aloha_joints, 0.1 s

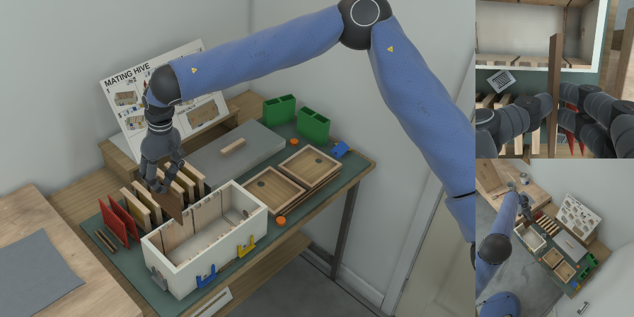R joints -8 129 -23 84 -54 42 81, 557 -915 294, 9 2 -100, 97 23 9, 1, tips 0 -12 176, 15 11 178, -15 11 178. Torso joints 624. Base. Camera 818 -18 1189, -36 -65 -66, -87 49 -1
[-0.136, 2.250, -0.409, 1.465, -0.942, 0.735, 1.410, 0.00, 0.000, -0.012, 0.176, 0.015, 0.011, 0.178, -0.015, 0.011, 0.178, 0.624, 0.000, 0.000, 0.000]

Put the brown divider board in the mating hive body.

[-0.009, 2.254, -0.473, 1.586, -0.969, 0.688, 1.429, 0.00, 0.000, 0.001, 0.170, 0.015, 0.001, 0.173, -0.015, 0.001, 0.173, 0.624, 0.000, 0.000, 0.000]
